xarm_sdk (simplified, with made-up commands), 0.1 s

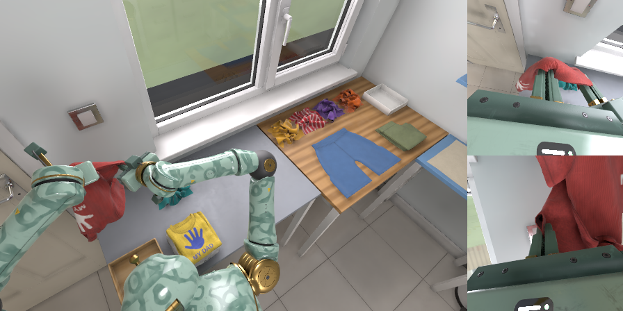R 581 -36 414, 82 36 -44, -39 92 1, 3. L 551 76 488, 70 0 -71, 1 -100 0, 3. Base. Camera 47 -44 1049, 49 -37 -79, -55 -83 5
right.set_servo_cartesian([581.0, -35.9, 414.4, 178.8, 63.8, -157.8])
right.set_gripper_position(21)
left.set_servo_cartesian([550.9, 76.5, 488.4, 179.9, -44.4, 0.5])
left.set_gripper_position(24)
base.move(0.0, 0.0, 0.0)

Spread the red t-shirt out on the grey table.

right.set_servo_cartesian([573.7, -45.8, 439.3, 178.7, 61.4, -162.4])
right.set_gripper_position(3)
left.set_servo_cartesian([551.3, 85.6, 498.5, 180.0, -45.8, 0.9])
left.set_gripper_position(0)
base.move(0.2, 0.1, 0.0)
